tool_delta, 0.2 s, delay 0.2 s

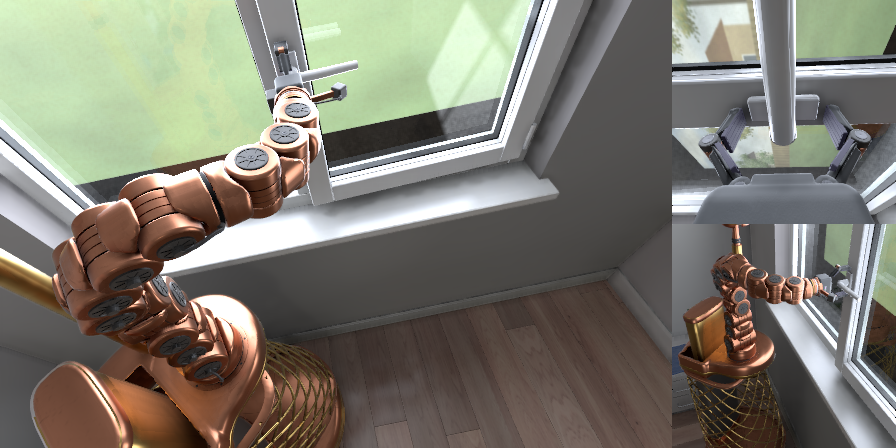R -148 331 680, -18 -1 98, 0 100 1, 96. Camera 819, -10 79 61, 99 13 0

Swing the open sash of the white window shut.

R501499531500503500500
